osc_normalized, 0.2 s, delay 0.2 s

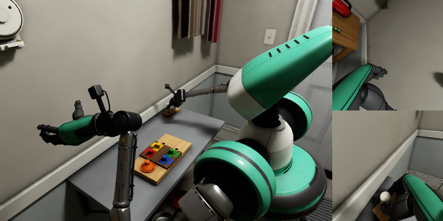R 749 -380 67, 55 17 -82, 29 -96 0, 4, tips 15 34 124, 16 62 125, 7 45 63, -10 41 57, -22 41 52. L 493 396 456, 99 -14 -4, -12 -93 35, 96, tips 15 12 123, 21 -106 124, 4 -106 125, -13 -107 122, -28 -104 102. Base. Camera -78 595 771, 57 -65 -50, -76 -65 -1

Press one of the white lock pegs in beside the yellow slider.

[-0.136, 0.187, 0.025, 0.000, -0.001, 0.032, 1.00, 0.000, 0.000, 0.000, 0.000, 0.000, 0.000, 0.000, 0.002, -0.006, 0.000, 0.000, 0.000, 0.000, 0.000, 0.000, 0.000, 0.000, 0.000, 0.000, 0.000, 0.000, -1.00, 0.000, 0.000, 0.000, 0.000, 0.000, 0.000, 0.000, 0.000, 0.000, 0.000, 0.000, 0.000, 0.000, 0.000, 0.000, 0.000, 0.000, 0.000]
